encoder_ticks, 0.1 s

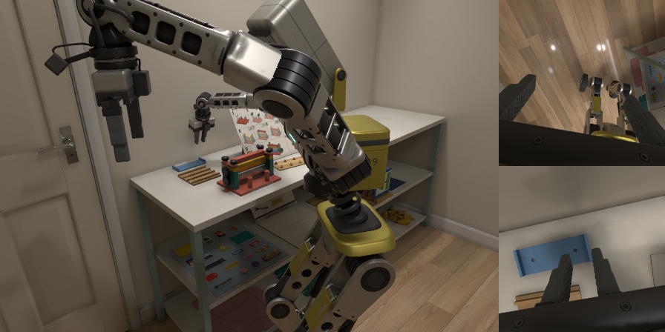R joints 76 84 -76 64 -104 73 37, 402 -695 113, 19 -29 -94, -83 -56 1, 26. L joints -34 146 51 58 129 -112 16, 458 316 442, 0 0 -100, 0 -100 0, 110. Torso joints 369. Base. Camera 308 903 622, -8 -92 -38, -99 10 -5
2908,3008,1180,2779,870,2873,2474,26,1665,3714,2632,2705,3514,769,2231,110,369,0,0,2048

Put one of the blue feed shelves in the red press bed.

2903,3010,1181,2763,878,2856,2443,26,1665,3714,2632,2706,3514,769,2231,110,369,0,0,2048
